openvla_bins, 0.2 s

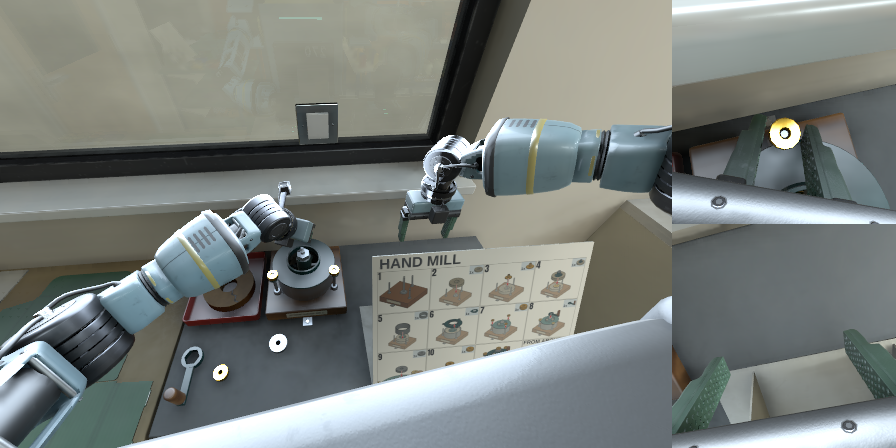R 215 24 646, 1 71 70, 100 -8 6, 98. L -91 23 705, 21 16 97, 94 23 -24, 31. Base. Head -12 45. Camera 1436, 0 -71 -71

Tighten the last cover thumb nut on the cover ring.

128 128 128 128 128 128 228 128 128 128 128 130 130 82 128 128 128 128 128
